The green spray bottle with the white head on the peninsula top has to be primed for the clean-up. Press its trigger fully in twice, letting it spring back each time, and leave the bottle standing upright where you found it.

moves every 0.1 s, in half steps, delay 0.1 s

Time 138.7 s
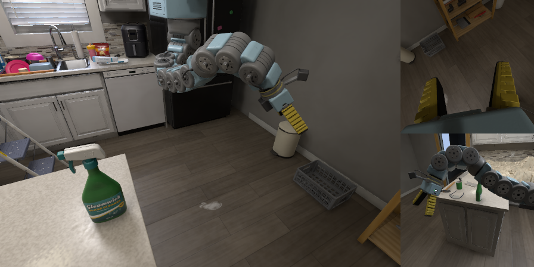C534 R572572380564576503509497400092e497546417

hold
R489498491498500496500
R469498477499500489500
R444498464497502482500
R423498452494504472500
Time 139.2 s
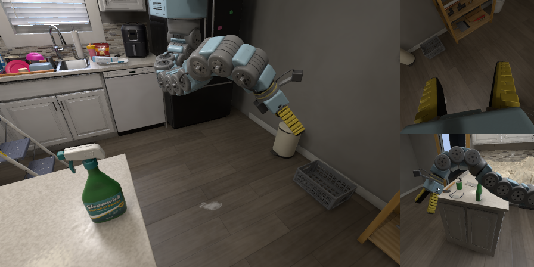C534 R568571377569573502508495400092e495549417

R409500451494506469500e423564499
R400498454494510469500e410550506
R399496466494512472500
R394496478495512475500
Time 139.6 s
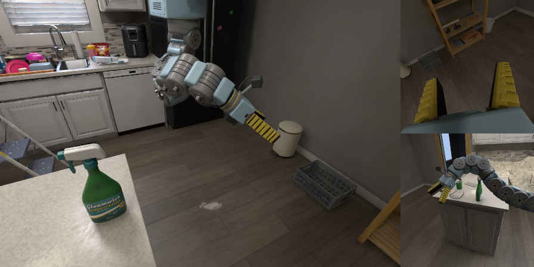C534 R547570366583555494500489401092e478561416

R395498486496514476500
R393498492496516476500
R393500500498518480500
R393500507498520483500
